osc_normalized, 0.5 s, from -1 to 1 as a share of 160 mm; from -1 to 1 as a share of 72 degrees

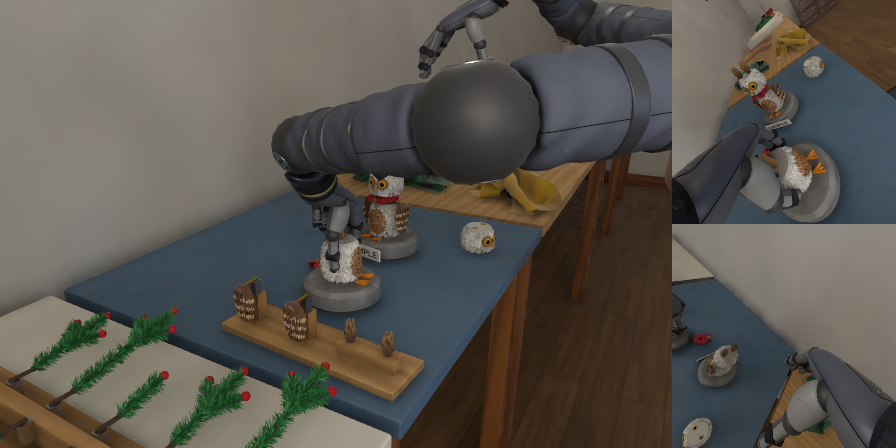R 479 -172 320, 0 0 -100, 100 0 0, 96, tips 15 -12 123, 21 106 124, 4 106 125, -13 107 122, -28 104 102. L 565 153 72, -1 -1 -100, -8 100 -1, 49, tips 15 -13 124, 24 -77 125, 6 -78 126, -10 -43 56, -22 -42 51. Base. Camera 245 855 410, 40 -85 -35, -91 -42 -1

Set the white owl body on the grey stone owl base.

[0.000, 0.000, 0.000, 0.000, 0.000, 0.000, -1.00, 0.000, 0.000, 0.000, 0.000, 0.000, 0.000, 0.000, 0.000, 0.000, 0.000, 0.000, 0.000, 0.000, 0.000, 0.000, 0.002, 0.000, -0.007, 0.000, 0.000, 0.000, -0.22, -0.003, 0.134, 0.013, 0.004, -0.080, 0.007, -0.003, -0.081, 0.015, 0.000, 0.000, 0.000, 0.000, 0.000, 0.000, 0.000, 0.000, 0.000]
